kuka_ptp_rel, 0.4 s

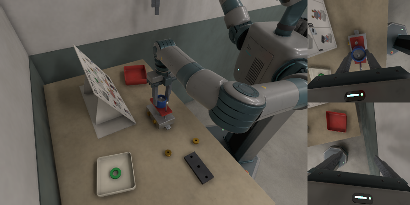R joints -18 131 26 87 128 -94 14, 522 -501 346, 0 0 -100, 0 -100 0, 128. L joints 105 24 -98 102 103 -86 7, 573 65 121, 0 0 -100, -94 -34 0, 53. Torso joints 630. Base. Camera 705 638 694, -12 -70 -71, -99 15 2

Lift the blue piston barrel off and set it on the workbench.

L: PTP_REL {A1 6.02, A2 0.42, A3 2.66, A4 -3.94, A5 6.30, A6 -5.39, A7 -3.47}
L: GRIP(47.2)
